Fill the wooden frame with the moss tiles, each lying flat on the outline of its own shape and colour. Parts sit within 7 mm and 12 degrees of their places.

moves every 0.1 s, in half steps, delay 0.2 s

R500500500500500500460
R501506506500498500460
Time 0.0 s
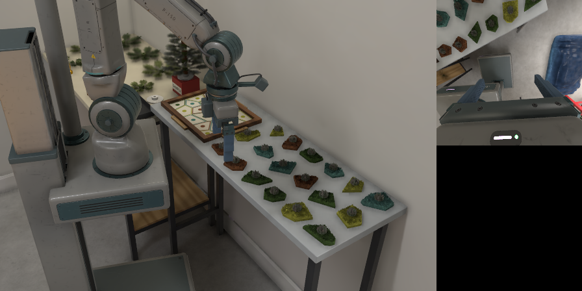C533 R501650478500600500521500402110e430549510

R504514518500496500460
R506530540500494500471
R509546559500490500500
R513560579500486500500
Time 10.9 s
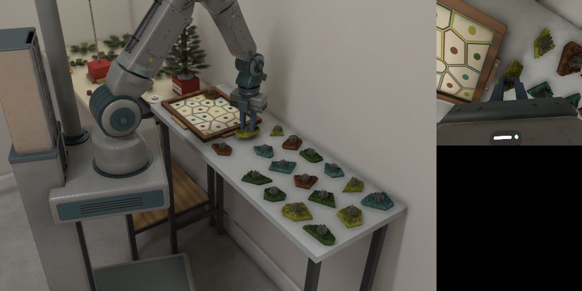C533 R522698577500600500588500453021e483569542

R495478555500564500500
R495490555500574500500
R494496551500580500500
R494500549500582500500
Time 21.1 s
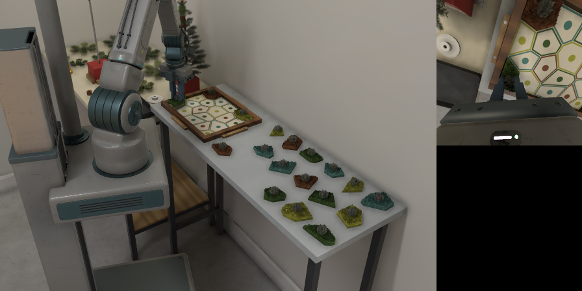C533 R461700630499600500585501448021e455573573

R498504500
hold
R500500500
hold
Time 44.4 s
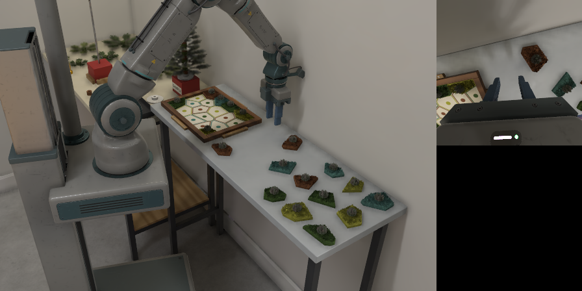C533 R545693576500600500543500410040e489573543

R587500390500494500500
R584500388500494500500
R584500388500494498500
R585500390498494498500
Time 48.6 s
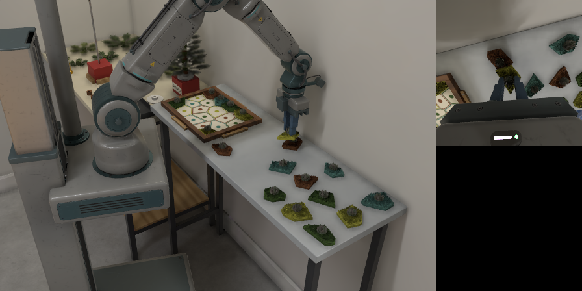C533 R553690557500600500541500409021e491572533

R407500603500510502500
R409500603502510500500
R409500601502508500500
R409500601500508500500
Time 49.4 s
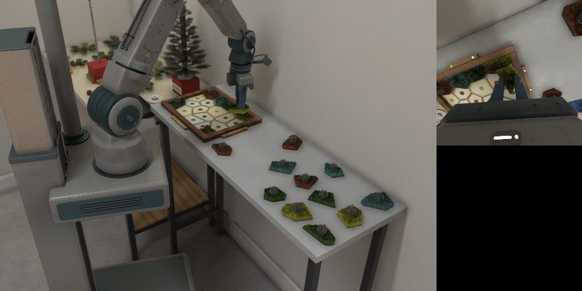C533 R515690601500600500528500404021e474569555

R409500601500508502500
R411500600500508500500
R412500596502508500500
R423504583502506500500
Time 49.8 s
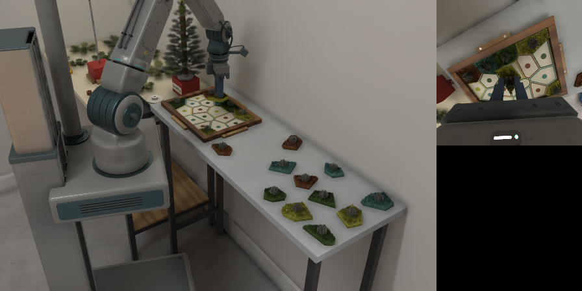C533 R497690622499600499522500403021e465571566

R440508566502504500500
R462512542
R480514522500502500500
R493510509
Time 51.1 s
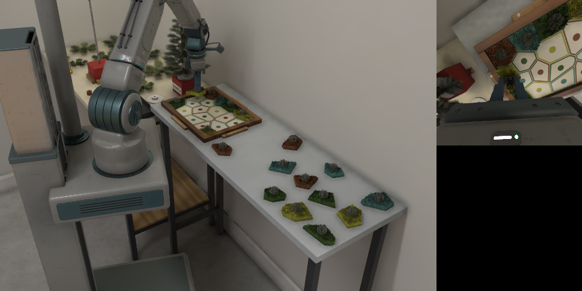C533 R479697643500600500517500401021e457580579

R498520502
hold
hold
hold
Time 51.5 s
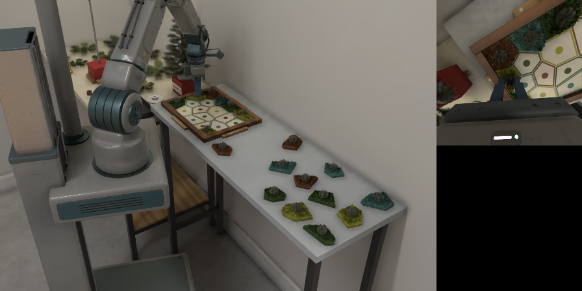C533 R479702643500600500517500401021e458583582

R500500500500498500510
R500496500500498500509
R500484500
R502468496
R511458483
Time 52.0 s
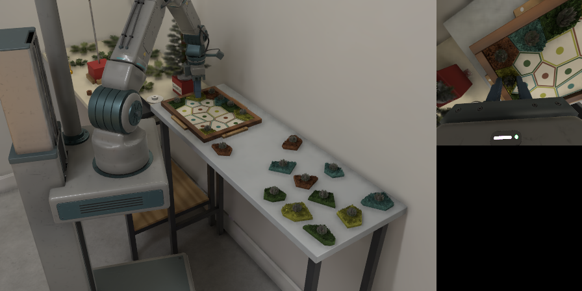C533 R478702643500600500518500402031e458583582

R523456464500502500510
R544470432
R562484406
R574496387
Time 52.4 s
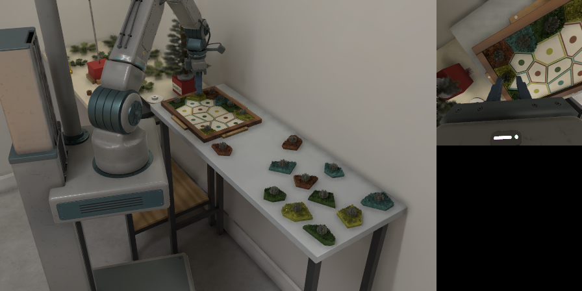C533 R480695640500600500518500402031e458578577

R576498383
R576500381
R576500381
R578500379
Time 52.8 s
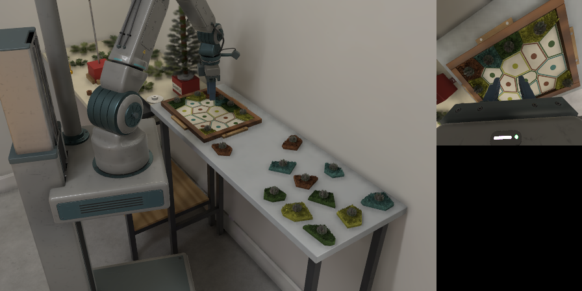C533 R494693619500600500517500401040e464570565

R578500379
R578500381
R576500381500502500500
R578498383
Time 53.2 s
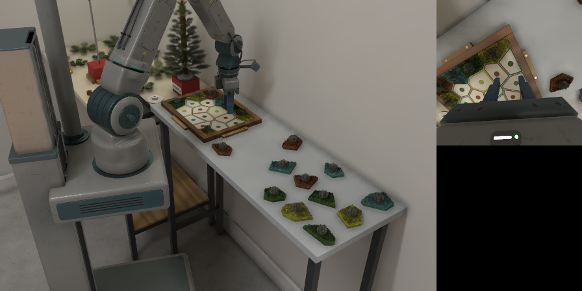C533 R509693594500600500517500401040e471566552

R576498381
R578500381498500500500
R576500381
R578500381
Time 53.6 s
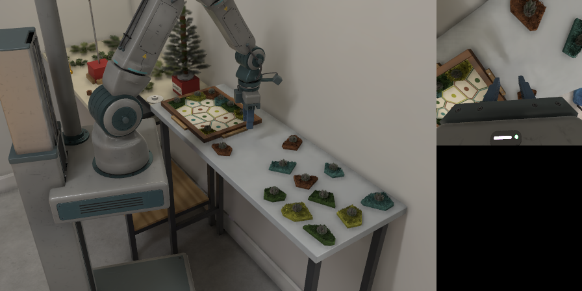C533 R522693573500600501516501401040e478565540

R576500381
R578500381500502500500
R576500381
R578500381
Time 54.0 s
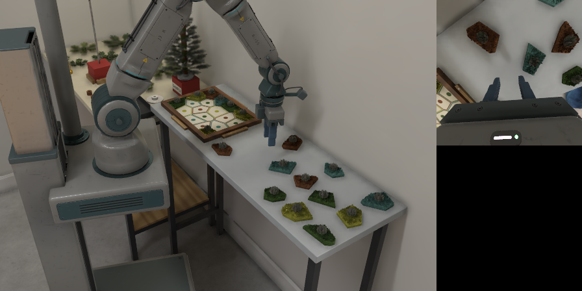C533 R539693546500600500516500401040e485566529

R576500381
R576500383
R574500387
R563502400
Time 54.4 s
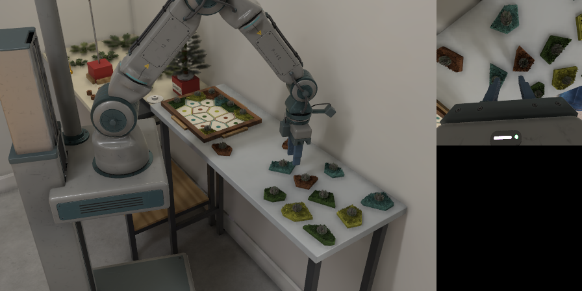C533 R554693521499600500515501401040e493570517

R551508419
R534514449
R520516472
R507512489
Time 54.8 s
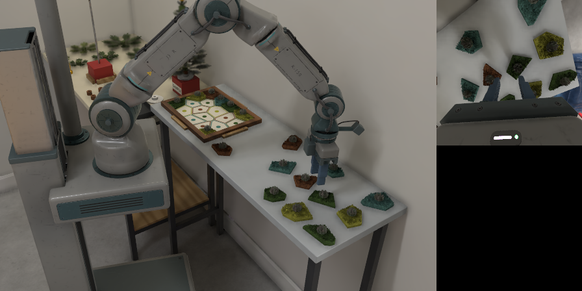C533 R567693501499600501515501401040e500577507

hold
hold
hold
hold
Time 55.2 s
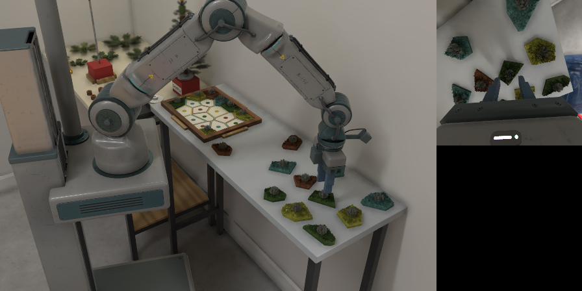C533 R569696497500600500515500401040e502580505

R502520502500502500500
R506540501
R504544502
R502530500
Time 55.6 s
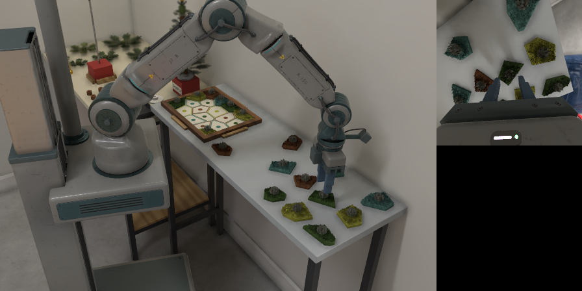C533 R569697497500600500515500401040e503580505

R498514500
R500506500500500498478
R500500500
hold
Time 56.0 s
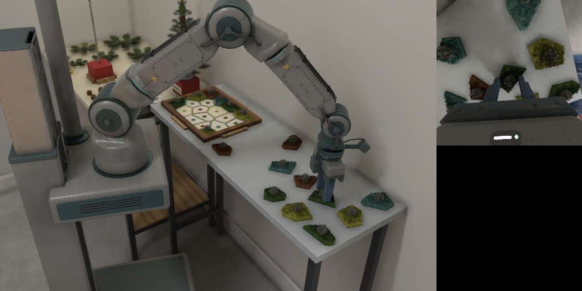C533 R570703497500600500515500401040e506584504

hold
R500498500
R500486500
R500472502
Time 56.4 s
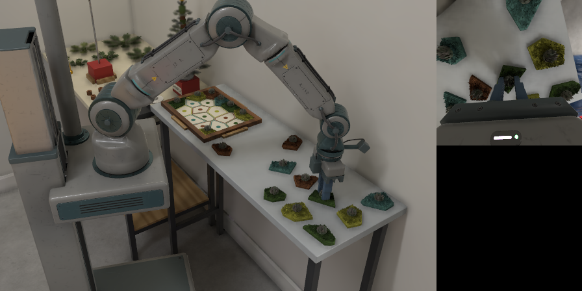C533 R570704497500600500515500401021e506584504

R495452509
R486440519500498502500
R472444545498492502500
R458462572500484500500
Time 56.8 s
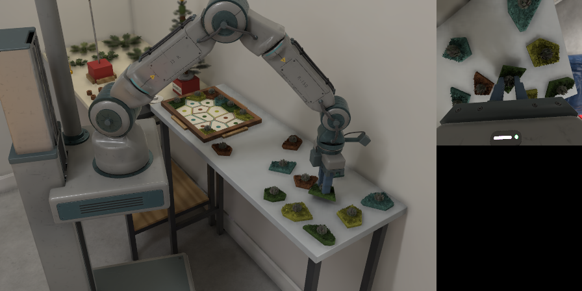C533 R570698498501600500515500401021e503581505

R444482597500474500500
R435494608500466500500
R432500613500462502500
R432500615500460502500
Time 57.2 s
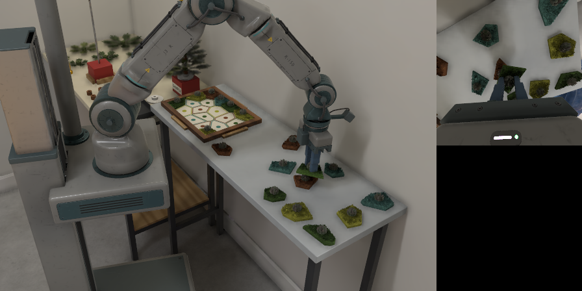C533 R562690511501600500525500403021e496573511

R434500614500460500500
R432500615500460500500
R432500615500460500500
R432500615500460502500
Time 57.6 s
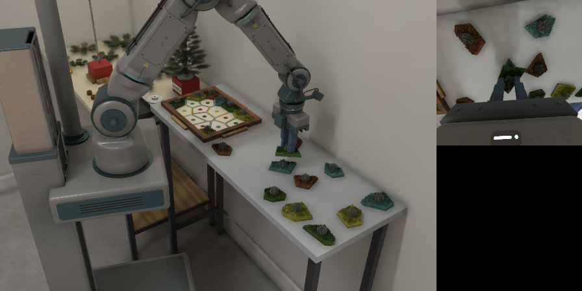C533 R547690537500600500553499415021e489568520

R432500615500462502500
R432500615500462500500
R432500615502460500500
R434500612502460500500
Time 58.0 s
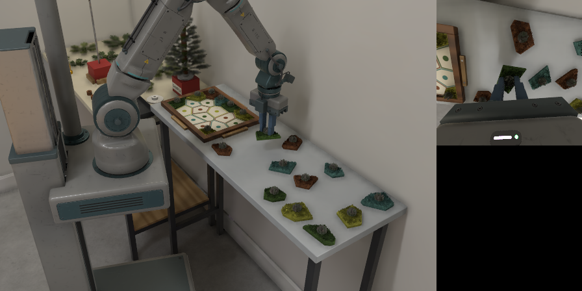C533 R536690557500600499572500430021e484566529

R436500610500462502500
R437500608500466500500
R444504593500476500500
R454508574502484500500
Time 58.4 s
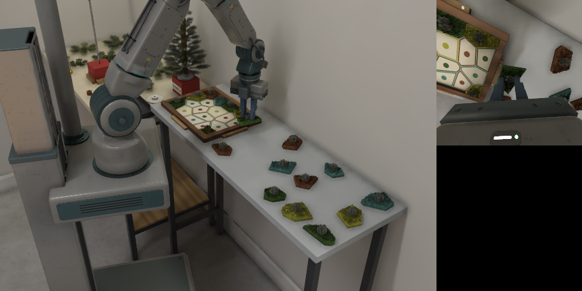C533 R522690580500600500588500453021e481566538

R472512547
R486514525
R495510509500500500500
hold
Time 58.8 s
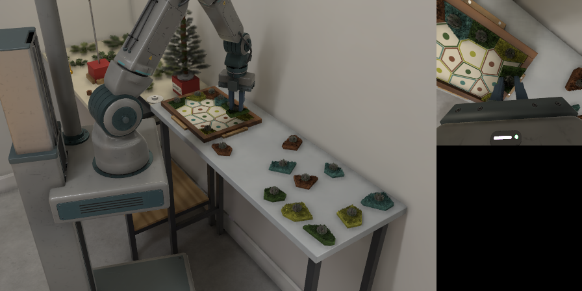C533 R513692597500600500593500464021e479568546

hold
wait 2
R500518498
R500534498
R500540498
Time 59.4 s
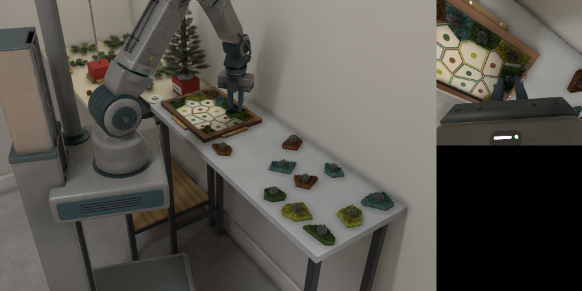C533 R513693597500600500593500464021e480569548

R500532500
R502524500
R502520500
R502512500
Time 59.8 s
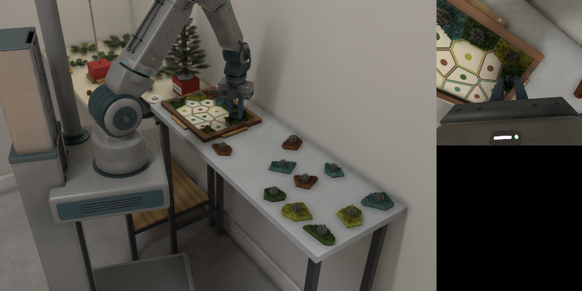C533 R513700597500600500593500465021e482572550

hold
hold
R500500498500500502510
R500496498500500502509
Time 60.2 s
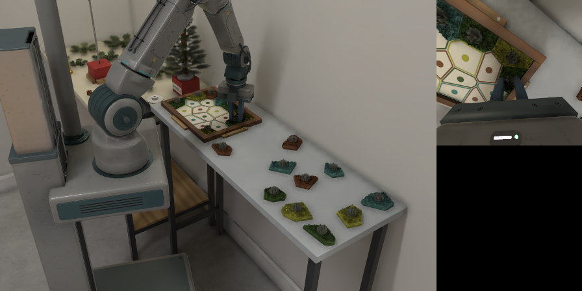C533 R513702597500600500593500464021e484573552

R502484500500500500500
R502470500
R511458489
R526456472500500500510
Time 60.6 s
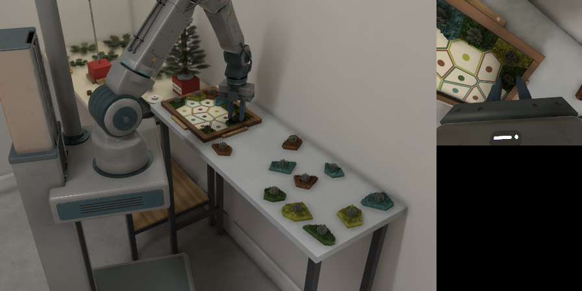C533 R513700597500600500593500464030e484573551

R551468443
R573484421
R588496404
R593498399
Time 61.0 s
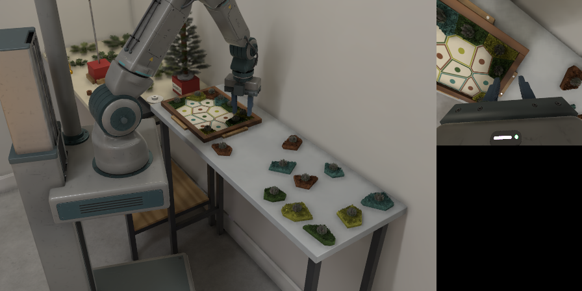C533 R520693589500600500594500465040e482569544

R593500397
R593500397
R593500397
R595500399
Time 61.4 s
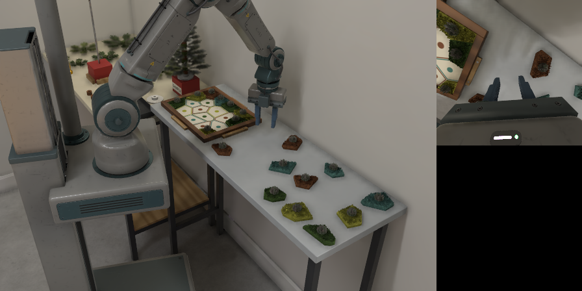C533 R536692571500600500594500465040e489570533

R595500399
R593500397500502500500
R593500397
R593500397
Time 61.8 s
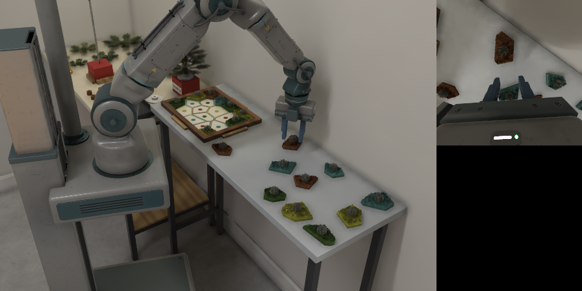C533 R557693548500600500594501465040e497574521

R593500399
R593500399
R593500399
R593500399
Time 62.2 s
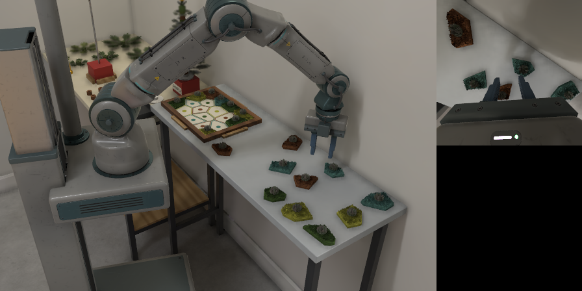C533 R575693527499600501593501464040e505582511

R593498399
R590500404
R577504417
R562510434
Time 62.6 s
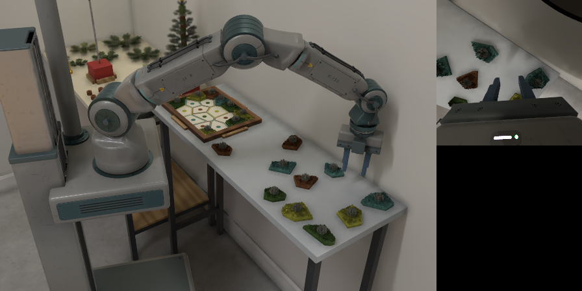C533 R594692507499600501593501464040e513595501

R540514458
R522516476
R509510491
hold
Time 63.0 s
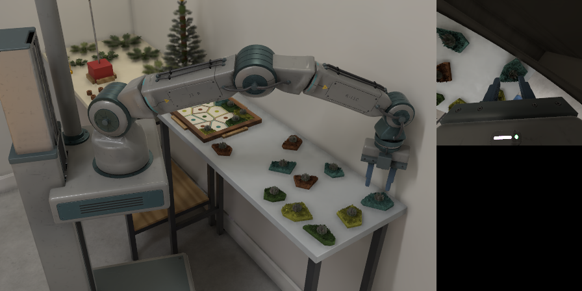C533 R605695494499600501593501464040e520611497

hold
R500500500500502500500
hold
hold
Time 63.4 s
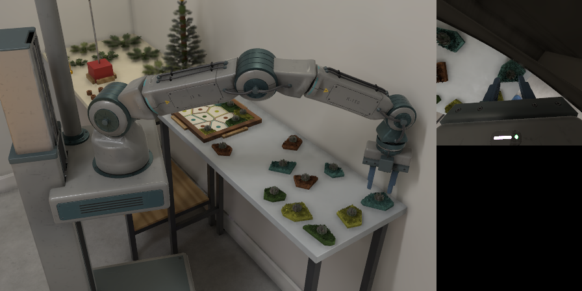C533 R606696494500600501593500464040e521613496

R504514502
R508528501
R506540501
R504536500498500498500
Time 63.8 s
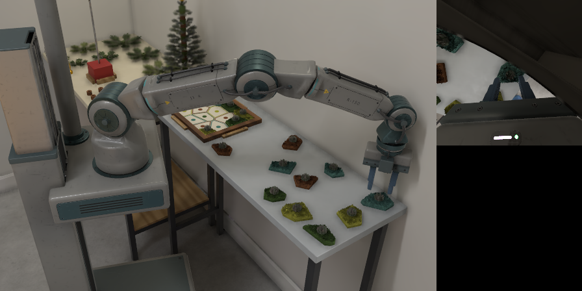C533 R606697494500600501593501463040e521614497

R500524500
R500510500500500500478
hold
hold
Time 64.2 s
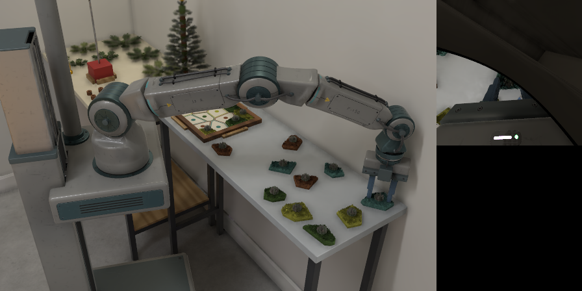C533 R607704494500600500593500463040e523618497

hold
hold
hold
hold
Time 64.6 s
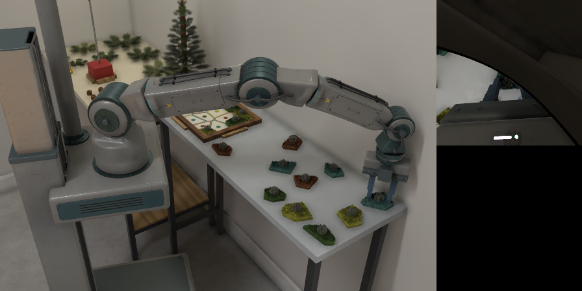C533 R607704494500600500593500463030e523618497

hold
R500498500
R500486500
R498470500
R491450507
R480438518500502500500
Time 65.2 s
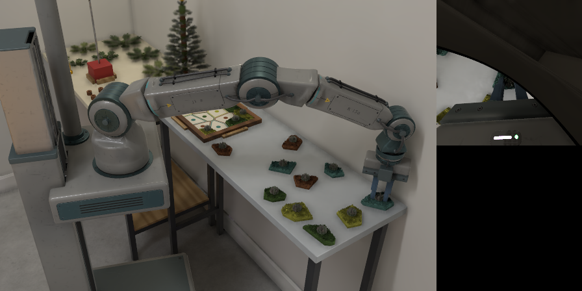C533 R607703494500600500593500463021e523618497

R455444540500508500500
R433462560500516500500
R412484576500526500500
R403494585500532500500
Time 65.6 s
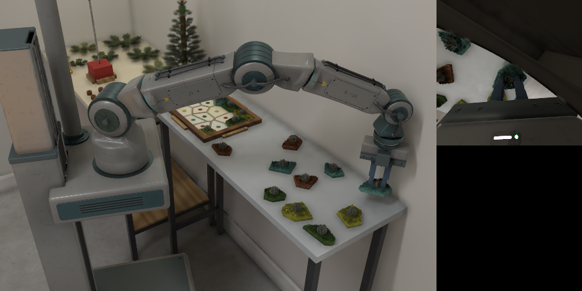C533 R603692497500600500592500461021e519606498

R395500588500536502500
R396500590500536502500
R395502588500536502500
R398500589500536502500
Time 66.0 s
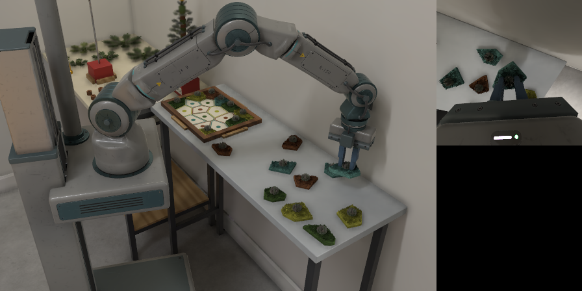C533 R587690512501600500584499446021e508587506

R398500589500536502500
R398500589500536500500
R398500589500538500500
R398500589500538500500
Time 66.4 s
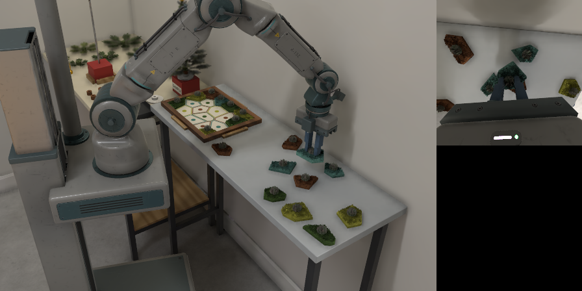C533 R564690532500600500565500424021e498575517

R398500589500536502500
R398500589500536502500
R398500589502536500500
R398500589502536500500
